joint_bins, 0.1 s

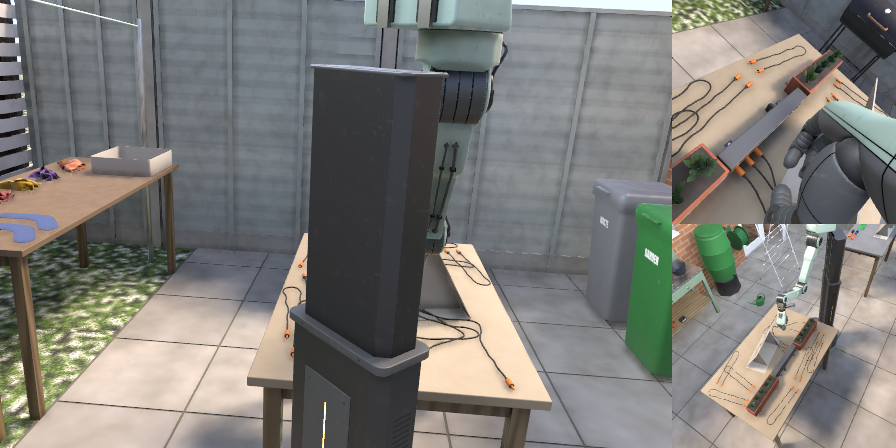R joints -47 28 91 9 -96 -9, 449 475 287, -19 -16 -97, 48 85 -23, 11, tips 22 35 129, 24 78 131, 8 53 89, -13 48 79. Torso joints 831. Base. Camera -731 -656 803, 62 73 -30, 77 -63 5

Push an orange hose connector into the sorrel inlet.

135 118 135 137 127 109 25 128 128 128 128 128 128 128 128 128 128 128 128 128 128 128 128
